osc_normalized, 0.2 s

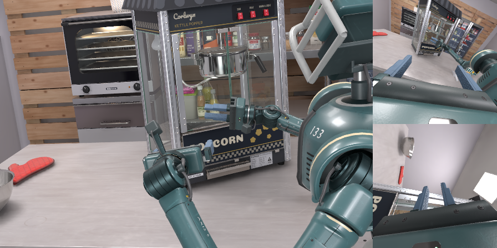R 462 -559 333, 99 5 14, -15 51 85, 31. L 408 69 412, 5 -100 -7, -99 -6 13, 110. Camera 138 1166 781, 22 -94 -27, -98 -20 -9

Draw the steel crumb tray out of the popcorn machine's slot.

[-0.006, -0.176, -0.243, 0.181, 0.046, -0.206, 0.44, 0.000, 0.000, 0.000, 0.000, 0.000, 0.000, -1.00]
